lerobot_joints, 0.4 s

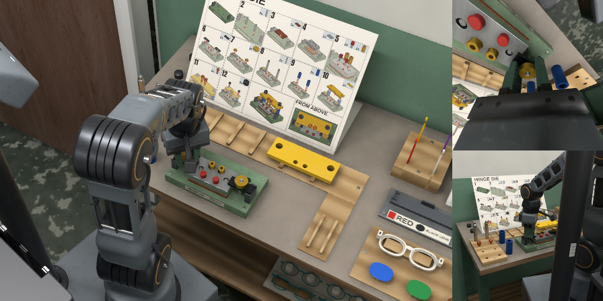R joints -26 -6 134 0 52 -36, 324 127 73, 1 0 -100, -88 47 -1, 27. Torso joints 360. Base. Camera -248 -487 1152, 47 41 -78, 67 -74 1
{"j1.pos": -25.7, "j2.pos": -6.0, "j3.pos": 133.9, "j4.pos": 0.0, "j5.pos": 51.5, "j6.pos": -36.0, "grip.pos": 29, "t1.pos": 360.2, "forward.pos": 0.0, "left.pos": 0.0, "turn_left.pos": 0.0}

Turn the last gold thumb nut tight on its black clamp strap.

{"j1.pos": -25.5, "j2.pos": -5.5, "j3.pos": 133.6, "j4.pos": 0.7, "j5.pos": 51.8, "j6.pos": 11.3, "grip.pos": 0, "t1.pos": 360.1, "forward.pos": 0.0, "left.pos": 0.0, "turn_left.pos": 0.0}
